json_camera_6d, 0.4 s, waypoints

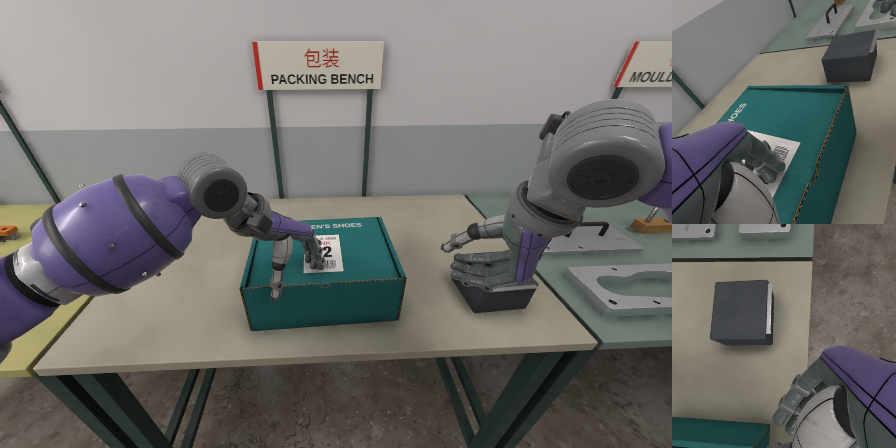R 182 45 431, -60 22 77, 66 68 32, 15, tips 15 32 124, 21 62 125, 4 62 125, -12 62 122. L -66 93 503, 7 91 41, -61 37 -71, 90, tips 15 7 125, 21 -100 126, 6 -95 125, -12 -101 122. Base. Head 0 33. Camera 488, 0 -84 -55
{"right": {"position": [0.182, 0.045, 0.431], "rotation": [0.453, -0.700, 0.552, 0.662, 0.679, 0.317], "gripper": 0.015, "thumb": [0.015, 0.032, 0.124], "index": [0.021, 0.062, 0.125], "middle": [0.004, 0.062, 0.125], "ring": [-0.012, 0.062, 0.122]}, "left": {"position": [-0.066, 0.093, 0.503], "rotation": [0.792, 0.197, -0.578, -0.606, 0.365, -0.706], "gripper": 0.090, "thumb": [0.015, 0.007, 0.125], "index": [0.021, -0.100, 0.126], "middle": [0.006, -0.095, 0.125], "ring": [-0.012, -0.101, 0.122]}, "base": [0.000, 0.000, 0.000], "head": [-0.003, 0.579]}

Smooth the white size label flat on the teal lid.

{"right": {"position": [0.187, 0.044, 0.430], "rotation": [0.435, -0.715, 0.547, 0.674, 0.661, 0.329], "gripper": 0.016, "thumb": [0.015, 0.032, 0.124], "index": [0.021, 0.063, 0.125], "middle": [0.004, 0.062, 0.125], "ring": [-0.012, 0.062, 0.121]}, "left": {"position": [-0.076, 0.060, 0.558], "rotation": [0.796, 0.191, -0.574, -0.602, 0.347, -0.719], "gripper": 0.091, "thumb": [0.015, 0.008, 0.125], "index": [0.021, -0.100, 0.126], "middle": [0.003, -0.097, 0.127], "ring": [-0.012, -0.101, 0.122]}, "base": [0.000, 0.000, 0.000], "head": [-0.003, 0.579]}
